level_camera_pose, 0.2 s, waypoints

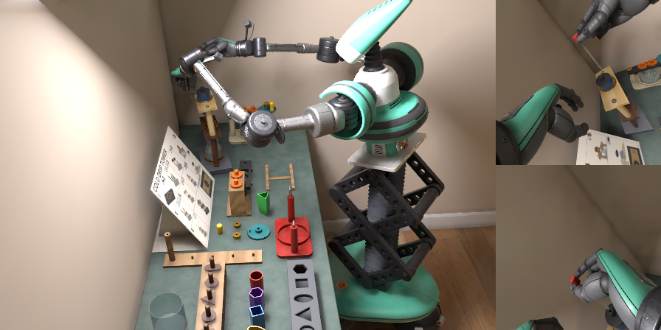R -231 726 1929, -88 12 -47, -48 -9 87, 4, tips 15 33 124, 16 60 125, 7 44 65, -10 41 58, -21 41 52. L -275 818 1778, -7 99 15, 41 16 -90, 32, tips 15 -23 124, 24 -70 125, 6 -70 125, -10 -41 66, -21 -39 60. Base. Camera 1226, -4 54 84, 100 8 0
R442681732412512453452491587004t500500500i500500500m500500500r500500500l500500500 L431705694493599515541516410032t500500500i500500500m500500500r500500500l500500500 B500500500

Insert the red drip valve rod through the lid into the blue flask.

R442682732412512453452491587000t502507498i501494498m500500501l501499500
